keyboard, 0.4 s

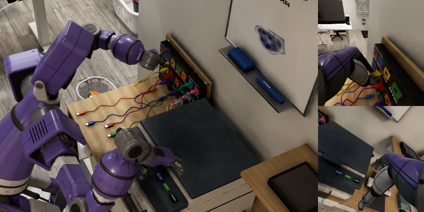R 54 1216 917, 0 100 0, 92 0 38, 96, tips 15 -12 123, 21 106 124, 4 106 125, -13 107 122. L 83 1426 1690, 54 79 28, 47 0 -88, 3, tips 17 -34 124, 16 -58 125, 7 -45 63, -10 -43 55. Base. Camera 1675, 3 71 70, 100 -4 0

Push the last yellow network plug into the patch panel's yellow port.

L> d10 w3 x3
